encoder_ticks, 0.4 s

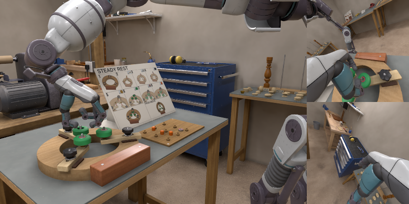R joints 113 22 -60 113 67 -115 78, 599 54 573, 0 0 -100, 100 0 0, 119, tips 21 -14 152, 30 130 154, 6 130 155. L joints -28 103 -89 70 37 83 -34, -161 845 112, 1 1 -100, -5 100 1, 18, tips 24 -32 133, 26 -85 135, 9 -55 93. Torso joints 517. Base. Camera -887 663 373, 97 -5 -24, -5 -100 0
3330,2293,1363,3332,2807,738,2937,119,21,-14,152,30,130,154,6,130,155,1726,3225,1032,2840,2470,2996,1656,18,24,-32,133,26,-85,135,9,-55,93,517,0,0,2048

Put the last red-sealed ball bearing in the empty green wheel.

3330,2293,1363,3332,2808,738,2937,119,21,-14,152,30,130,154,6,130,155,1716,3285,1036,2961,2561,3005,1731,18,24,-31,133,26,-86,135,9,-55,93,517,0,0,2048
